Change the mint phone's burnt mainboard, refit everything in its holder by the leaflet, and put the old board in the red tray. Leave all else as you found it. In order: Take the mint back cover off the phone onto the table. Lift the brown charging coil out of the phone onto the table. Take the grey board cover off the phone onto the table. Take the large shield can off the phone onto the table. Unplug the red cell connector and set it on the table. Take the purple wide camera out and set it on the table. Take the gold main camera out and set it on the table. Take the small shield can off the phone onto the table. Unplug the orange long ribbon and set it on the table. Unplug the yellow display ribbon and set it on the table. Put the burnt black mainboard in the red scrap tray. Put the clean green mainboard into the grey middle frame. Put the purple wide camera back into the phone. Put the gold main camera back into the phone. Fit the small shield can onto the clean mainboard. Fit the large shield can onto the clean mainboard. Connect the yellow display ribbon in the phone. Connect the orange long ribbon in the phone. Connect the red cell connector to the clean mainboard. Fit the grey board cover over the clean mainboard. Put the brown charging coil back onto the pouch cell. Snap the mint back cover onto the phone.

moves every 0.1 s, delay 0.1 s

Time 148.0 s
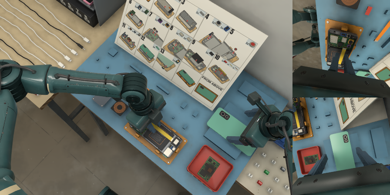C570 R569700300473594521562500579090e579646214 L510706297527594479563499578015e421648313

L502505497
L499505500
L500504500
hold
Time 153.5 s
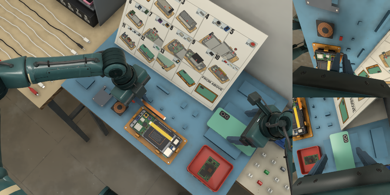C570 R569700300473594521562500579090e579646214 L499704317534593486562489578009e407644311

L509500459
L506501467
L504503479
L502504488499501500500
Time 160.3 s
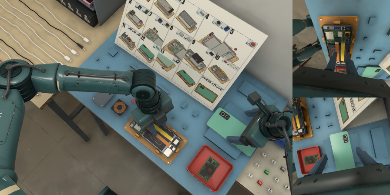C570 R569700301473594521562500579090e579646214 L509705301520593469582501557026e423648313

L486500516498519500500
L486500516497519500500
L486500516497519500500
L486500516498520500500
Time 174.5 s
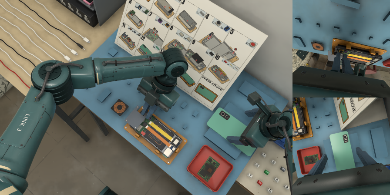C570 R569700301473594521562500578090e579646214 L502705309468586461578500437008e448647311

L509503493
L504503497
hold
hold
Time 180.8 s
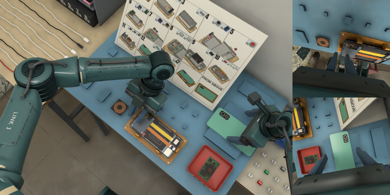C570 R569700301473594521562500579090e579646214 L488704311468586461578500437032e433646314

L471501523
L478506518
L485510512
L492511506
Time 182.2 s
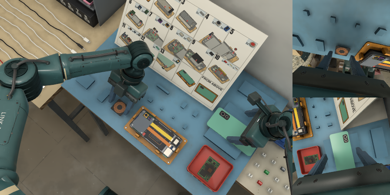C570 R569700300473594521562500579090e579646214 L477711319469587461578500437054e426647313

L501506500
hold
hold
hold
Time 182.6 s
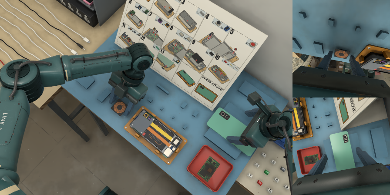C570 R569700301473594521562500579090e579646214 L478712319469587461578500437054e426648313

L500500500500499500495
hold
L500500500500500500495
L500500500500500500495
L500500500500500500495
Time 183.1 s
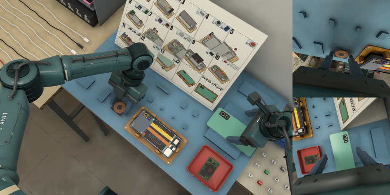C570 R569700301473594521562500579090e579646214 L478712319469587461578500438044e426648313

L500500500500500500495
hold
L500500500500500500495
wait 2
L500494500e497494501
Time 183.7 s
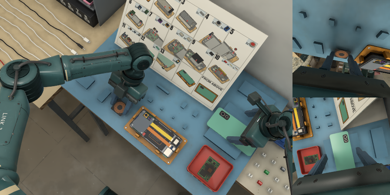C570 R569700301473594521562500579090e579646214 L478712319469587461578500438043e426648313

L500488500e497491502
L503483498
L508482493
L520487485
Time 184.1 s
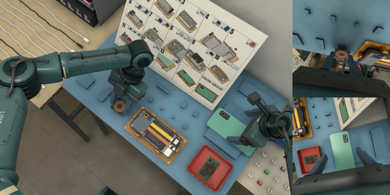C570 R569700301473594521562500579090e579646214 L479706317469587461578500438043e426645314

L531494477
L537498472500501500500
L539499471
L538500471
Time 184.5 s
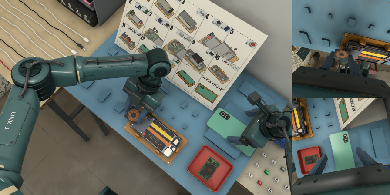C570 R569700300473594521562500578090e579646214 L494704307469587461578500437043e438647313

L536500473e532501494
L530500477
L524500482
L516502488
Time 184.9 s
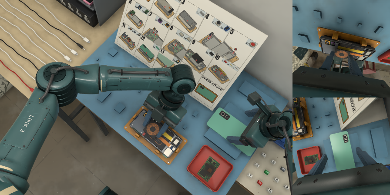C570 R569700300473594521562500579090e579646214 L506704298469587461578500437044e448647311

L509504494
L504503498
L501501499
hold
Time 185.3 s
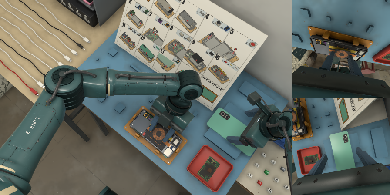C570 R569700301473594521562500579090e579646214 L510705295469587461578500437043e452648310

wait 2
L499502500499500500500
L499504500
L499505500
L500504500
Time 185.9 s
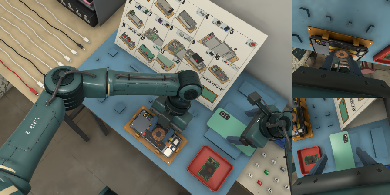C570 R569700301473594521562500579090e579646214 L509706295469586460578499437043e452649310

L500504500
L500503500
L500502500
L500502500
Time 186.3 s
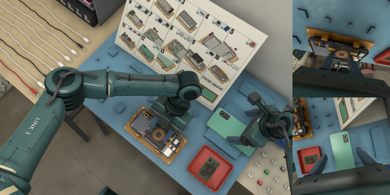C570 R569700300473594521562500578090e579646214 L509707295469586460578499437043e452649309

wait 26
L500502500500500500514
L500502500500500500507
hold
hold
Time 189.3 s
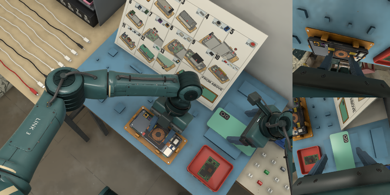C570 R569700300473594521562500578090e579646214 L509707295469586460578499437050e453649309

L499499501
L499495501
L499493500
L499496498
hold
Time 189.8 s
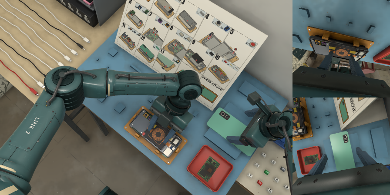C570 R569700301473594521562500579090e579646214 L509706295469586460578499437050e452649310

L499501499
L500501500500500500472
hold
L500500500
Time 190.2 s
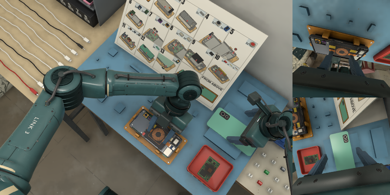C570 R569700301473594521562500579090e579646214 L509706295469586460578499437041e452649310

hold
hold
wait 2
L500502500
L500504500
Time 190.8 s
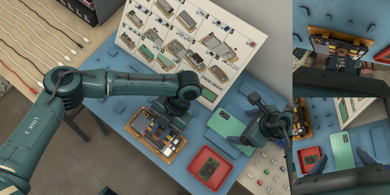C570 R569700300473594521562500579090e579646214 L509706295469586460578499437022e452649310

L500506500
L500506500
hold
hold
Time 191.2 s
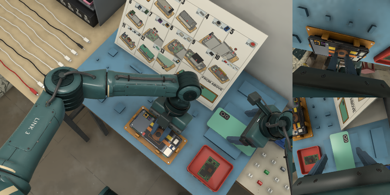C570 R569699300473594521562500579090e579646214 L509707295469586460578499437022e452650309

hold
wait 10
L500498500
L499492500501500500500
L495485502502500499500
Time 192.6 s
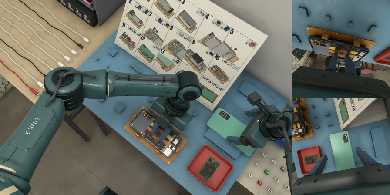C570 R569700301473594521562500579090e579646214 L509706295469586461578500437022e451649310

L488482506502500498540
L476483513502500498540
L465485519502500498540e461487511
L458486522503500498535
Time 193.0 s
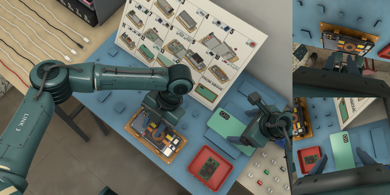C570 R569700301473594521562500579090e579646214 L499699300471589464578500437044e440645313

R500501500 L457486522502500498500
R500510500 L457486522502500498500
R500520500 L457487522502500498500
R500526500499500499500 L458487522503500498500
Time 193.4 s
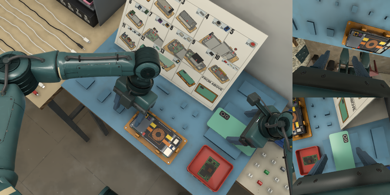C570 R569704300473594521562500579090e578648214 L481693309475591467578499437070e420640314

R501525500 L461487521503500498500
R500520500 L466489518502500499500
R500513500 L473492514502500499500
R500506500 L481495510503500498500
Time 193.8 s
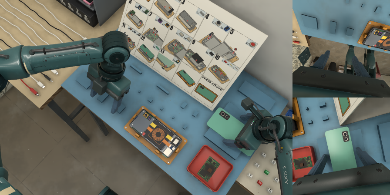C570 R569712301474594521562500578090e576651215 L467688316477593470578499438070e409637313

L488497506503500498500
L495498503
L499499501
hold
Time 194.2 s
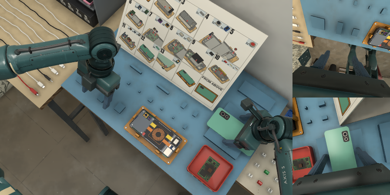C570 R569712301474594521562500578090e576652215 L463687318479594473578500438070e402636311

R500501500500500500494
hold
R501501500500500500494
R501501500500500500494
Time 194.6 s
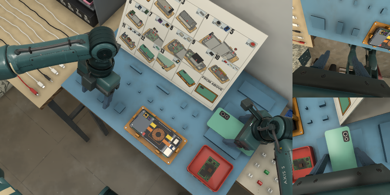C570 R569712300473594520562501578081e576652215 L463687318479594473578500438070e402636311

R501501501500500500494
R501501501501500499494
hold
R500501500500500500494
